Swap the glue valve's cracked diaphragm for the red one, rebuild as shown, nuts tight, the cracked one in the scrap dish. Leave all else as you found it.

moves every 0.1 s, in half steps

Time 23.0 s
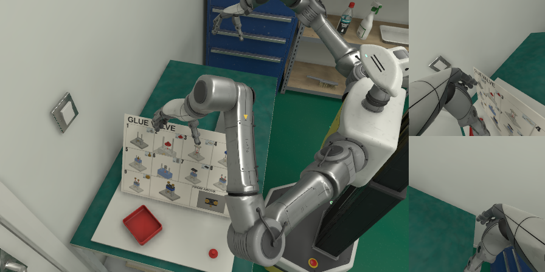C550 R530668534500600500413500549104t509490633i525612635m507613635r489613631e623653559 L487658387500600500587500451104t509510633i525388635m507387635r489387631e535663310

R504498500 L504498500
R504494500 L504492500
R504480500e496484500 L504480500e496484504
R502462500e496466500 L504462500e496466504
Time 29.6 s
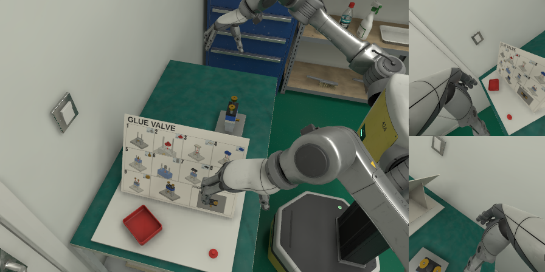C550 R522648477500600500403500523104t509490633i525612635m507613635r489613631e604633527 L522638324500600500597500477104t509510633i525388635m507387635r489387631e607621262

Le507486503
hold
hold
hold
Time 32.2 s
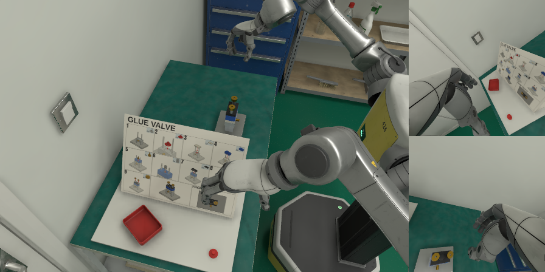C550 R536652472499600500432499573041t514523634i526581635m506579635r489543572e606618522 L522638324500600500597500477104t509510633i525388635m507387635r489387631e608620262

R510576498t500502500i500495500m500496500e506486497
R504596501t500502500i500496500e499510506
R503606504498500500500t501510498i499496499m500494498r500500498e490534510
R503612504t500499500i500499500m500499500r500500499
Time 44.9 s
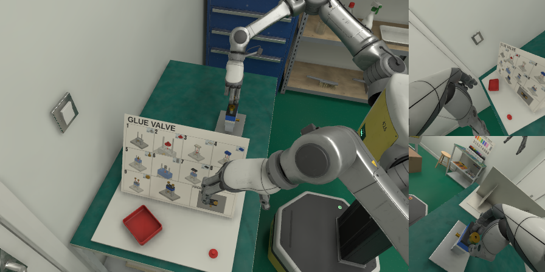C550 R537701472500600500480500402032t515526634i525575636m507575635r489543571e613624531 L522638324500600500597500477104t509510633i525388635m507387635r489387631e608620262

R504500499
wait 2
Rt500502500i500497500m500497500
Rt501504500i500494500m500495500
Rm500495500
Rt501504501i500494500m500495500
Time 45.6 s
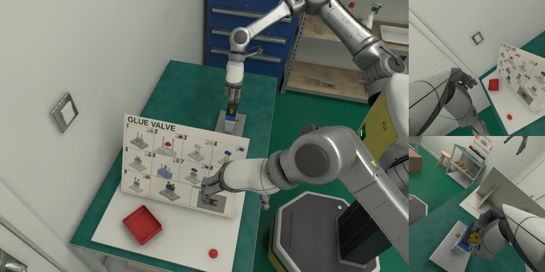C550 R537702472500600500480500402025t515529634i526570636m507571635r489543571e613625531 L522638324500600500597500477104t509510633i525388635m507387635r489387631e608620262

R502498502500498500500i500494500m500495500
R502498502500496500500t501504500i500494500m500495500
R502498502500492500500t500502499i500498499m500498499
R504498501500482500500t501509498i499496498m500496498r500500499
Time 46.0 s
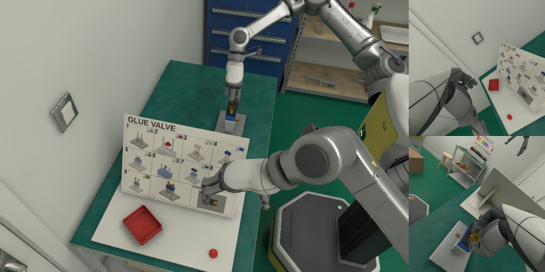C550 R537701472500600500483500401020t515531635i526566636m507568636r489543571e612625531 L522638324500600500597500477104t509510633i525388635m507387635r489387631e609620262

R502498502500464500500t501515496i499493497m500493497r500500497
R502498502500432500500t502519494i498491497m499492496
R502498502500406500500t501517494r500500497
R502498502500392500500t501517495i498490497m499491496r500500497e417524431
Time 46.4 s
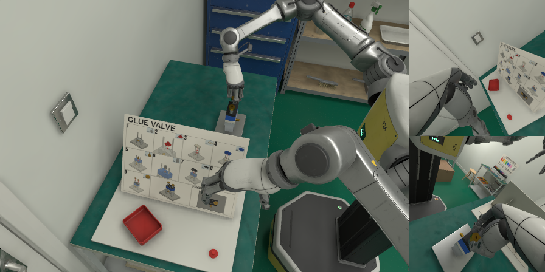C550 R537702472499600499526500404017t516533634i526567635m506567635r489543568e604630526 L522638324500600500597500477104t509510633i525388635m507387635r489387631e609620262

R502498500502390500500t501516495r500500497
R502496500502390500500t501516495r500500497
R504496499502390500500t501516495r500501497
R504496499502390500500t501517495r500501497
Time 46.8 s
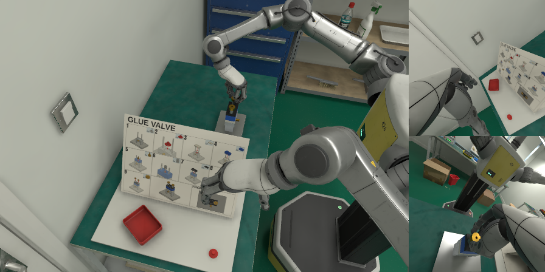C550 R537702472499600498586500450016t516533634i526565635m506567635r489544564e590632511 L522638324500600500597500477104t509510633i525388635m507387635r489387631e609620262

R504496499504390501500t501517495m501492497r500501497e459488428
R504496499504392501500t501517495
R504496499504390499500t501518495r500501498
R504496499502390500500t501518495e490464455
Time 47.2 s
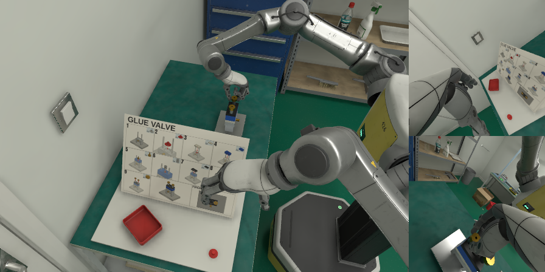C550 R536702472499600499597501525017t516532634i526565635m507566635r489545561e584628500 L522638324500600500597500477104t509510633i525388635m507387635r489387631e609620262

R504496499502390500500t501518494r500502499
R504496499502390502500t501518494
R504496499502390502500t501518494
R504496499502390502500t501518494
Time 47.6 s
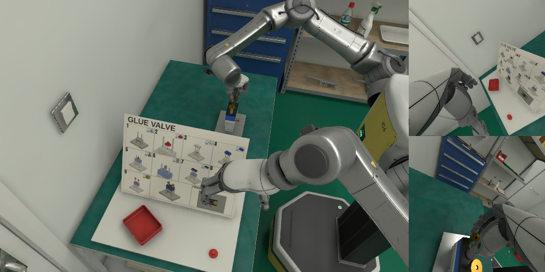C550 R536702472499600499552501586016t516533634i526565635m507566635r489547560e587620497 L522638324500600500597500477104t509510633i525388635m507387635r489387631e609620262

R506496501502390500500t500518495e532456519
R506496501500390500500t500517495
R506496501500390500500t500517495
R506496501500390502500t500517495
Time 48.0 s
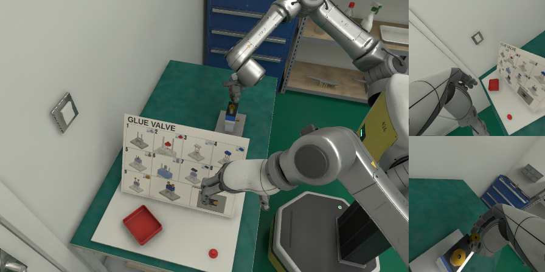C550 R536701472500600500477500597016t516533634i526565635m507566635r489547560e595612504 L522638324500600500597500477104t509510633i525388635m507387635r489387631e609620262

R506496501500390502500t500517495e560484565
R506496501500390502500t500517495
R506496501500390500500t500517495
R506496501498390500500t500517495
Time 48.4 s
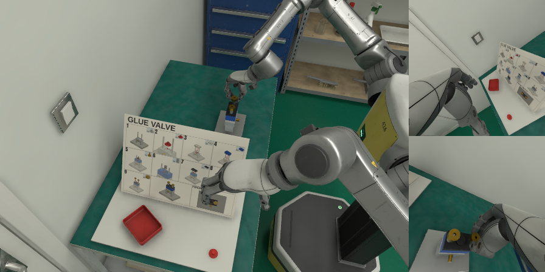C550 R537701471500600501415500553016t516533634i526566635m507567635r489547560e607611518 L522638324500600500597500477104t509510633i525388635m507387635r489387631e608620262

R507498503498392500500t500517495e572528579
R509498503496400501500t500516495
R506498501496408501500t500516495i498490497
R504496501496436503500t500515495m500490496
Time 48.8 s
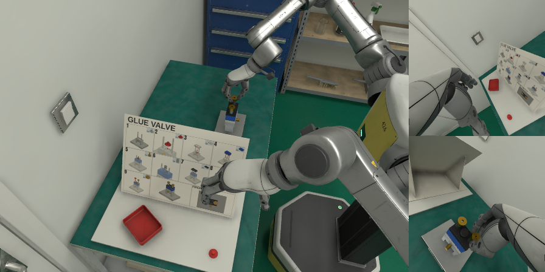C550 R537701471501600501401501485016t516534634i526566636m507568635r489547560e619617532 L522638324500600500597500477104t509510633i525388635m507387635r489387631e608620262

R504496501496470503500t500515495
Rt499515495
Rt499515495
Rt499514496i498490497m500492497
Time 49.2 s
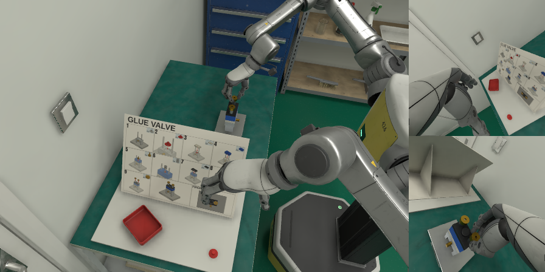C550 R537701471500600500404500472016t516534634i526566636m507567635r489547560e621620534 L522638324500600500597500477104t509510633i525388635m507387635r489387631e608620262

R504496501498502500500t500506499i499496499m500496499
R504496501500504500500t500501500i500501500m500501500
R504498501500512500500t500499500
R504498499500522500500i500501500
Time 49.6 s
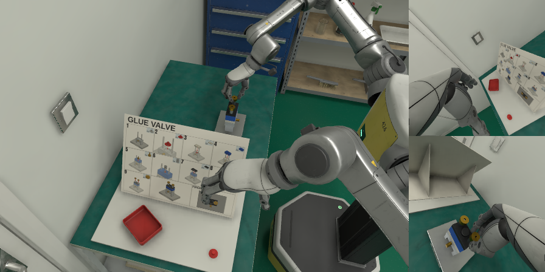C550 R537701472500600500403500475019t516533634i527568636m507569636r489547560e621619534 L522638324500600500597500477104t509510633i525388635m507387635r489387631e608620262

R504498499500546500500t500499500m500500499
R502498500500574500500t500498500i499501500m500501500
R502498502500596500500t499495499i499506499m500505499r500499502
R502498500502606502500t499494500i499508499m500506500r500498505
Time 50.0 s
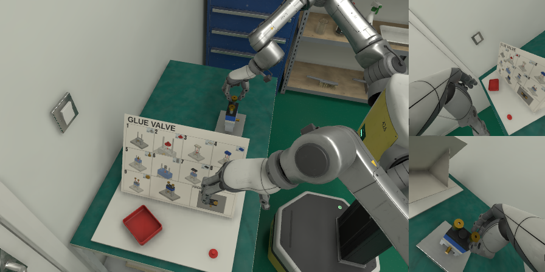C550 R537701472500600498402501522024t515531634i526570636m507572636r489547561e615614526 L522638324500600500597500477104t509510633i525388635m507387635r489387631e608620262

R502498500502610500500t499496500i499505499r500497507
R500498500502612500500m500501500r500498507
R502498500504610499500i500499500r500499506e424498414
R502498500504610497500
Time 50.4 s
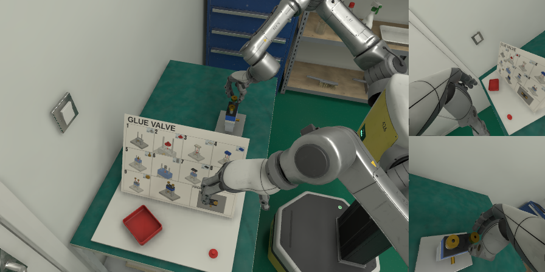C550 R537701472499600499446501584033t515527634i525575635m507576635r489544569e600611511 L522638324500600500597500477104t509510633i525388635m507387635r489387631e608620262

R502498502502610498500
R502500502500610498500
R504500501500610500500e451534450
R504500499500610498500
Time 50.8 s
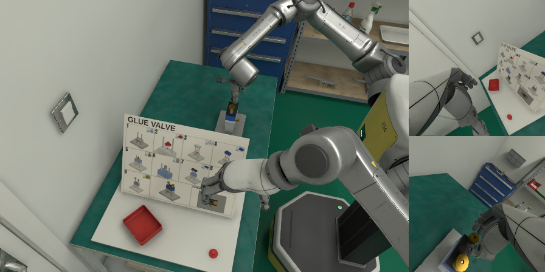C550 R537701472499600499521501598032t515527634i526575635m507575635r489544571e590616500 L522638324500600500597500477104t509510633i525388635m507387635r489387631e608620262

R502498500500610498500e464540470
R502500502500610498500
R502500502500608498500e479544496
R502502502498608500500
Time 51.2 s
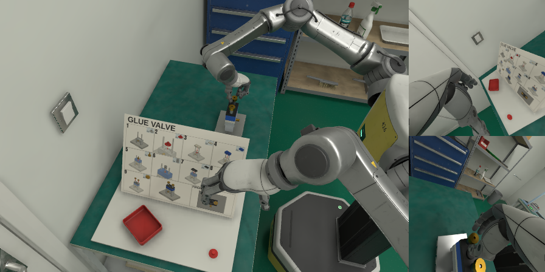C550 R537701471500600500584500555032t515527634i526575635m507575635r489544571e584624496 L522638324500600500597500477104t509510633i525388635m507387635r489387631e608620262

R502500502498610500500
R503500504498610500500
R503500504498610500500e519528550
R503500504496610501500
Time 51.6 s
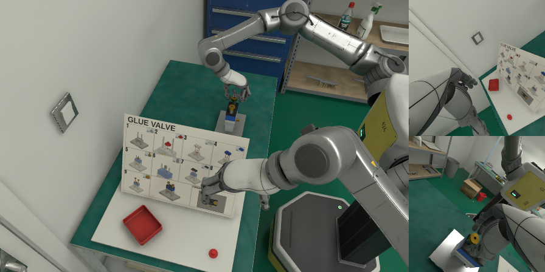C550 R537701471499600501598501480032t515527634i526575635m507575635r489544571e586631504 L522638324500600500597500477104t509510633i525388635m507387635r489387631e608620262

R503498504496610501500
R503498504496612501500
R502498502496612501500e563490572
R502498502496612503500
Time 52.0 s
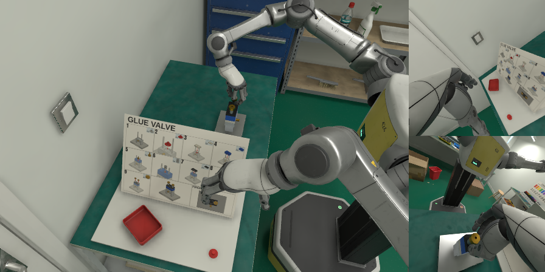C550 R537701472500600501555501417032t515527634i526575635m507575635r489544571e597630519 L522638324500600500597500477104t509510633i525388635m507387635r489387631e609620262

R502496502496610503500
R502496502496610503500
R505498503496588503500
R502498502496546503500
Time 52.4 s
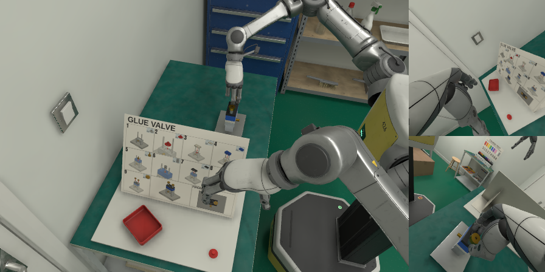C550 R537701472500600501486501401032t515527634i526575635m507575635r489544571e611625530 L522638324500600500597500477104t509510633i525388635m507387635r489387631e608620262

hold
hold
hold
R504498501
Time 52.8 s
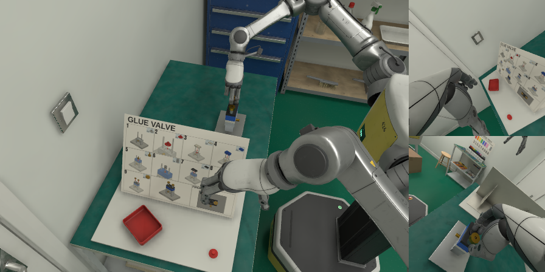C550 R537701472500600500480500402032t515527634i526575635m507575635r489544571e613625531 L522638324500600500597500477104t509510633i525388635m507387635r489387631e608620262

Rt500501500i500499500m500498500
Rt501505500i500496500m500495500
Ri500496500
Ri500496500m500495500
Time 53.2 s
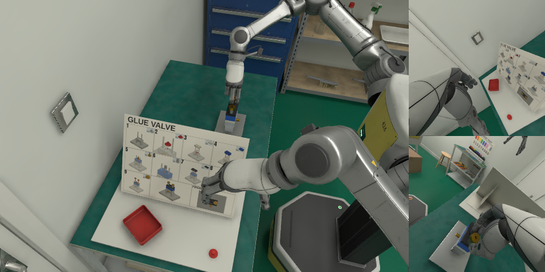C550 R537701472500600500480499402025t515530634i526572635m507571635r489544571e613625531 L522638324500600500597500477104t509510633i525388635m507387635r489387631e608620262

Rt501503500i500496500m500495500
R502498502500498500500t501503500i500496500m500495500
R502498502500494500500t501504500i500495500m500500499
R502500502500484500500t500499500i500495500m500501499
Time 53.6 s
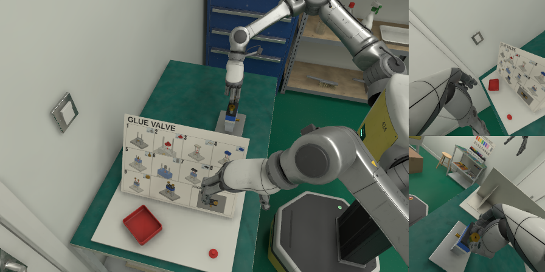C550 R537701472500600500482500402020t516532634i526567635m507569636r489544571e613625531 L522638324500600500597500477104t509510633i525388635m507387635r489387631e608620262

R502500502500468500500i500495500
R502498502502438500500t500505499i499499500m500496500
R502498502502410500500t501512497i499496498m500493498r500500498e428524449
R500500502500394500500t502518495i498492497m499491497r500500497
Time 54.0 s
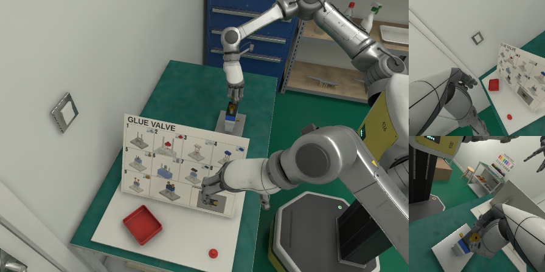C550 R537701472499600500522500403019t516533634i526567636m507569635r489544571e604629526 L522638324500600500597500477104t509510633i525388635m507387635r489387631e608620262

R500498500500390500500t502518495i498491497m499491497r500500497
R502498500502390500500t501517495r500500497
R502498500504390499500t501516495m500491497r500500497e430506415
R502498500504390499500t501517495i499492497r500500497
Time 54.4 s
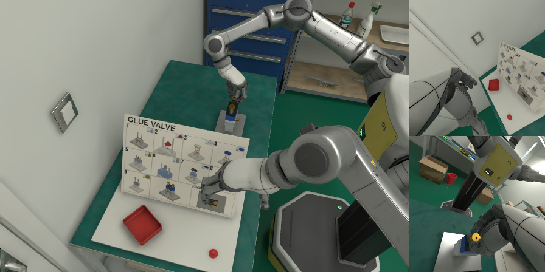C550 R537701472499600499584500446017t516534634i525566635m506568635r489544566e591632512 L522638324500600500597500477104t509510633i525388635m507387635r489387631e608620262

R502498500502390500500t501517495r500501497
R502498500502390500500t501517495r500501497
R502498500504390499500t501517495i499493498r500501497e480472443
R504498499504390501500t501517495r500501497
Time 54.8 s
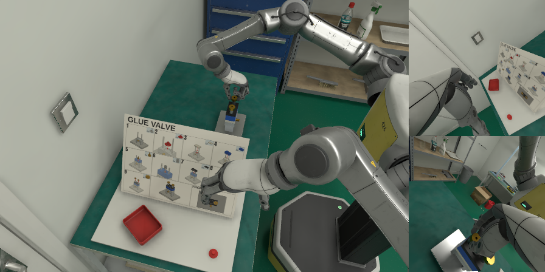C550 R536701472499600499598501521017t516533634i526565635m507567635r489545563e584628500 L522638324500600500597500477104t509510633i525388635m507387635r489387631e609620262

R504498499504390501500t501518495
R504498499502390500500t501518495r500501499
R504498499502390500500t501518495i499494498r500501499e515456491
R504498499502390500500t500518494
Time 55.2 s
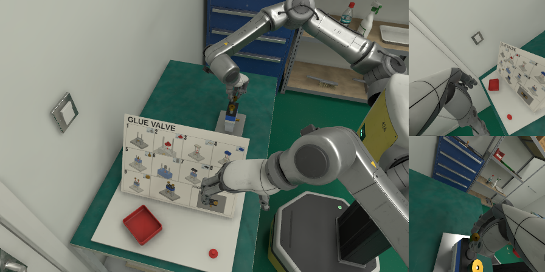C550 R536701472500600499555501583017t516533634i526565635m507567635r489546560e586620497 L522638324500600500597500477104t509510633i525388635m507387635r489387631e609620262

R506498501502390502500t500518494
R504498501500390502500t500518494
R506498501500390500500t500518495e546468541
R506498501502390500500t500518495
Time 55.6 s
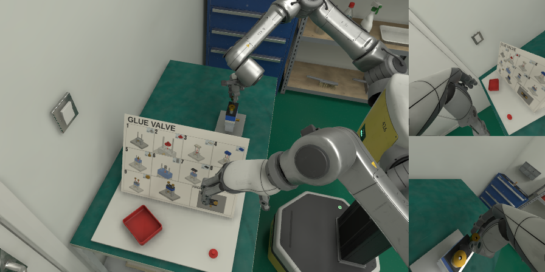C550 R536701471500600499481501598017t516533634i526565635m507567635r489546560e594612503 L522638324500600500597500477104t509510633i525388635m507387635r489387631e608620262

R507498503500390502500t500518495
R507498503500390502500t500518495
R507498503500390502500t500517494e568506580
R505498503500390500500t500517494
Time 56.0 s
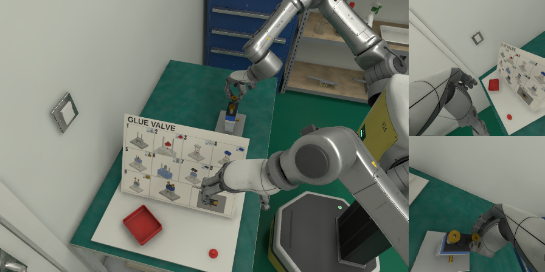C550 R536701471500600501417500556017t516533634i526565635m507567635r489546560e607610517 L522638324500600500597500477104t509510633i525388635m507387635r489387631e608620262

R505498503498392500500t500517494
R505498505496398501500t500517495e563536570
R507498505496406501500t500517495m500491496
R503498504498430502500t499517495
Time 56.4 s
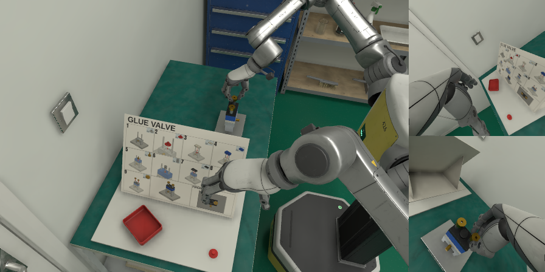C550 R537701471501600501401501487017t516534634i526566635m507568635r489546560e619616531 L522638324500600500597500477104t509510633i525388635m507387635r489387631e608620262

R503498504496464503500t499516495
Rt499516495
Rt499517495
Rt499517495
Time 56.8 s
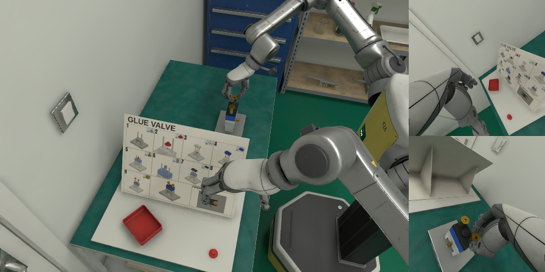C550 R537701471500600500404500472017t516534634i526566635m507568635r489546560e621620534 L522638324500600500597500477104t509510633i525388635m507387635r489387631e608620262

Rt499508498i499497499m499495498
R503498504500504502500t500499500i500499500m500499500
R501498504500510502500i500501500m500501500
R500498502500520500500
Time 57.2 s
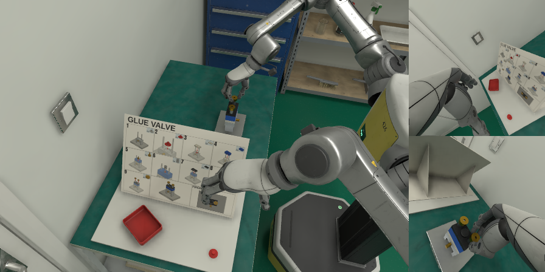C550 R537701471499600500403500476020t515532634i526567636m507569635r489546560e621619533 L522638324500600500597500477104t509510633i525388635m507387635r489387631e608620262

R504500501500540498500t500500499i500501500m500501500
R504498501500570500500t500499500i500501500m500501500
R502498500500592502500t499496500i500505500m500505500r500500501
R502496500500606502500t499495500i499508499m500506499r500498505
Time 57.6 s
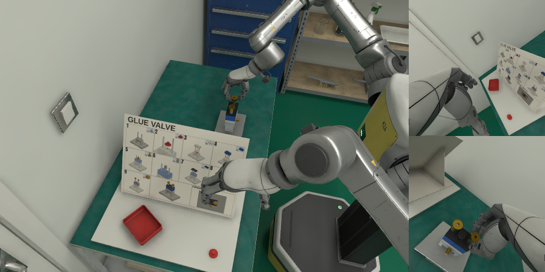C550 R537701472500600499404500527026t515530634i527571636m507573635r489546560e615613527 L522638324500600500597500477104t509510633i525388635m507387635r489387631e608620262

R502496500502610500500i499508499m500504500r500497507
R502498500502610500500i499504500r500497507
R502500500502610500500i500500501r500499506
R502500500502610500500r500500504e427508417
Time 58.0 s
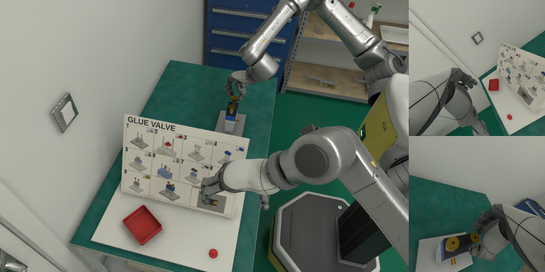C550 R537701472499600498451501587032t515527634i526576636m507575635r489543569e601611512 L522638324500600500597500477104t509510633i525388635m507387635r489387631e608620262

R502498500502610498500
R502498500502610498500r500500501
R504500501502610498500r500500501
R504500501500610498500m499500500
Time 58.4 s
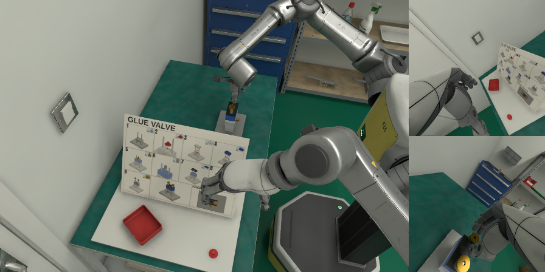C550 R537701472499600500527500596032t515527634i526575636m507575635r489543571e590616500 L522638324500600500597500477104t509510633i525388635m507387635r489387631e608620262

R502500502500610498500e464540468
R502502502500610498500
R502500500500610500500e478542492
R504500501498610500500
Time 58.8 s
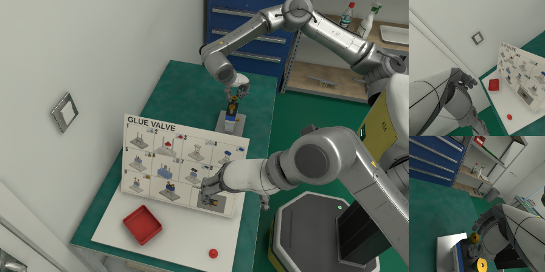C550 R537701471499600501587500550032t515527634i526575636m506575636r489543571e584624496 L522638324500600500597500477104t509510633i525388635m507387635r489387631e608620262

R502498502498610500500
R503500504498610500500
R503500504498610500500e516528546
R503500504496610501500
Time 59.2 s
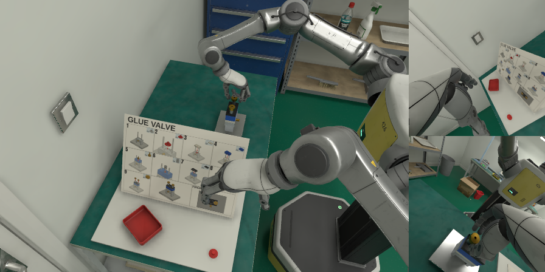C550 R537701472500600501597501474032t515527634i526575636m506575636r489543571e586630503 L522638324500600500597500477104t509510633i525388635m507387635r489387631e609620262

R502498502496610501500
R504498501496612501500
R505498503498612502500e562492575
R503498504496612503500
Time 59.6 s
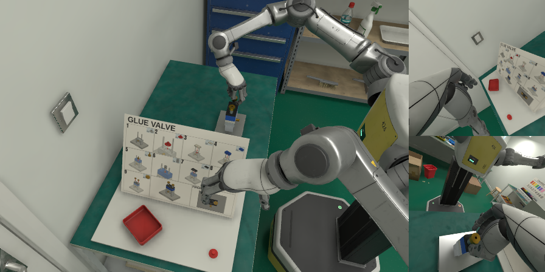C550 R537701472500600502550502414032t515527634i526575636m506575636r489543571e596630518 L522638324500600500597500477104t509510633i525388635m507387635r489387631e609620262

R502498502496610503500
R502498502496610503500e579474559
R502496502496594503500
R502498502496556503500
